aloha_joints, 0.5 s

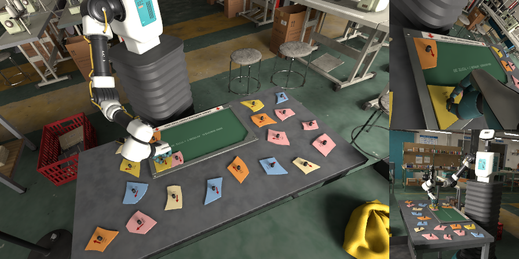R joints 13 31 82 64 -104 -99, 369 -349 35, 0 -4 -100, -19 98 -3, 1, tips 15 36 125, 16 59 126, 6 44 65, -10 42 58, -22 41 53. Torso joints 445. Base. Camera 872 -585 737, -51 47 -72, 76 64 -13
[0.222, 0.534, 1.427, 1.123, -1.810, -1.732, 0.01, 0.015, 0.036, 0.125, 0.016, 0.059, 0.126, 0.006, 0.044, 0.065, -0.010, 0.042, 0.058, -0.022, 0.041, 0.053, 0.445, 0.000, 0.000, 0.000]

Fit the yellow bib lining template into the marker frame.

[0.241, 0.553, 1.359, 1.191, -1.802, -1.780, 0.00, 0.015, 0.037, 0.124, 0.016, 0.056, 0.126, 0.006, 0.044, 0.065, -0.010, 0.042, 0.058, -0.021, 0.040, 0.054, 0.445, 0.000, 0.000, 0.000]
